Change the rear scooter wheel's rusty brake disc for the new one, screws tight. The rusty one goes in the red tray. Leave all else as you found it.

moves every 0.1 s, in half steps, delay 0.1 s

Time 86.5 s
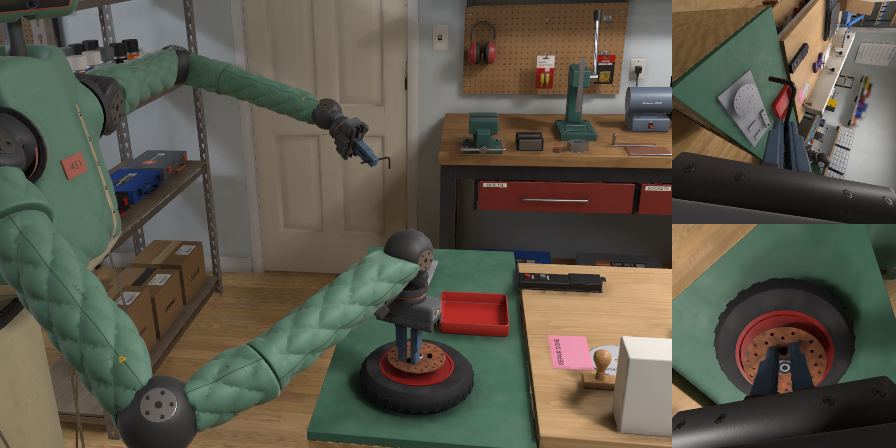C522 R533685539500600500414500551010e433657465 L526641714558548434525413458004e378581792

hold
R498496499500492500500
R498496499500452500500
R498496499498412499500
R498496499500394500500
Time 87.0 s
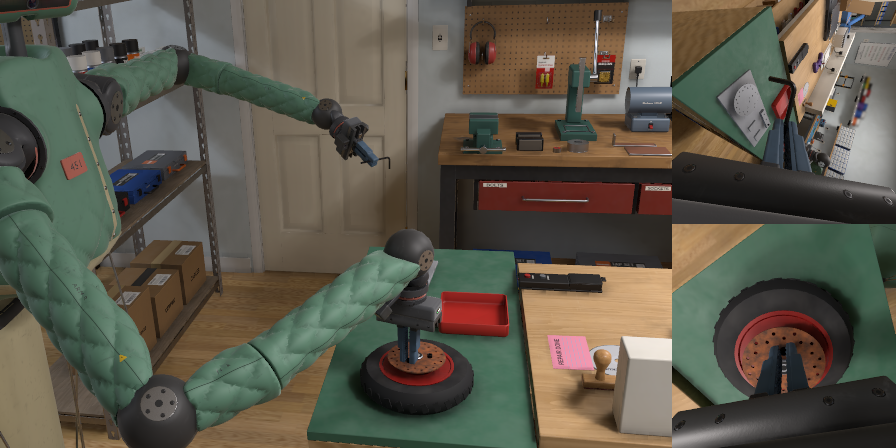C522 R533685539500600500404500529008e434653462 L526641714558548434525413458004e378581792

R498496499500388500500
R498496499500390500500
R498496499500388500500
R497496498501388498500
R497496498501390498500
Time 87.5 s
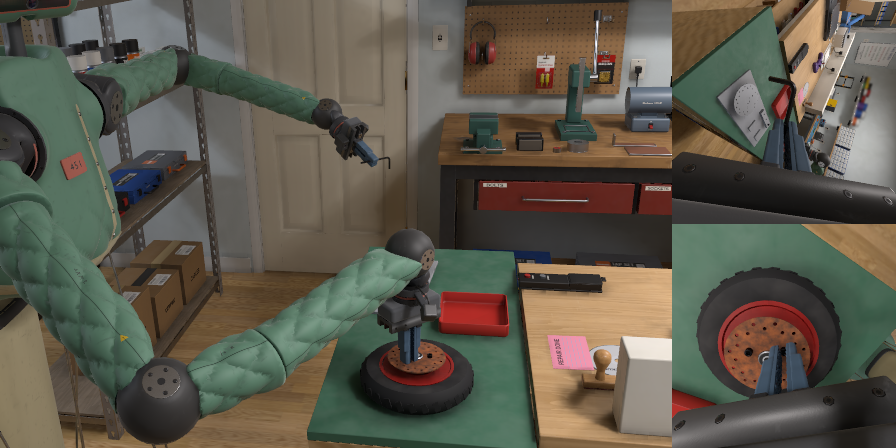C522 R533685539499600500420500439008e437645457 L526641714558548434525413458004e378582792

R497496498500388500500
R497496498500390500500
R497496498500390500500
R497496498500392500500
R497496498500390500500
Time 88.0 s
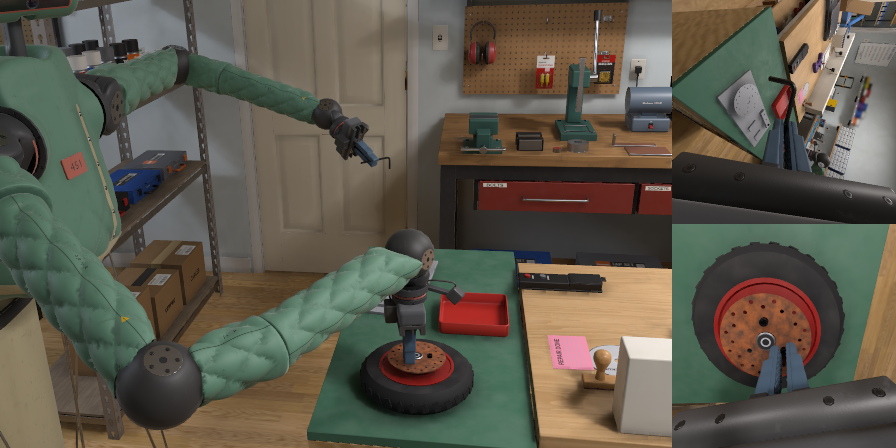C522 R533685539500600500513500401008e439635453 L526641714558548434525413458004e378581792

R497496498500388500500
R497496498500388500500
R497496498500392500500
R497496498500388500500
R497496498500388500500
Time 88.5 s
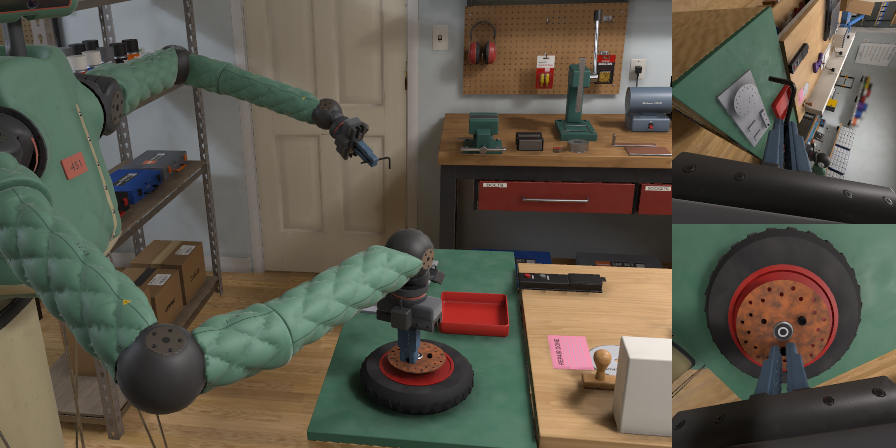C522 R533685539500600500595500470008e441626450 L526641714558548434525413458004e378581792

R497496498500390500500
R497496498500388500500
R497496498500390500500
R497496498498390499500
R498496499498388499500
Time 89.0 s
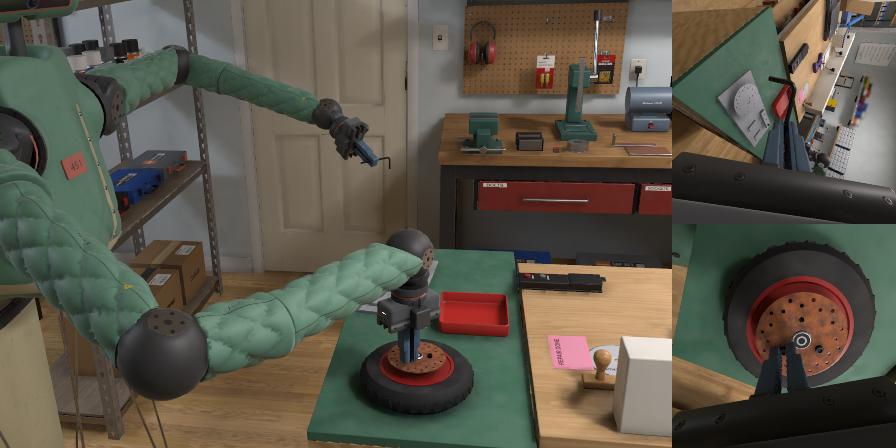C522 R533685539500600500574500568008e443620449 L526641714558548434525413458004e378581792

R498496499500388500500
R498496499500388500500
R498496499500388500500
R498496499500388500500
R498496499500400500500
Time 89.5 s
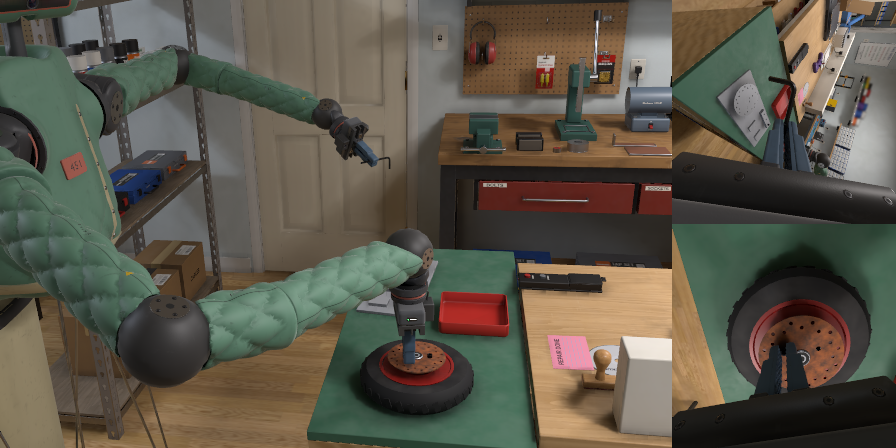C522 R533685539500600500478500597008e444615448 L526641714558548434525413458004e378581792

R498496499500438500500
R498496499500476500500
hold
hold
R498496499501502498510
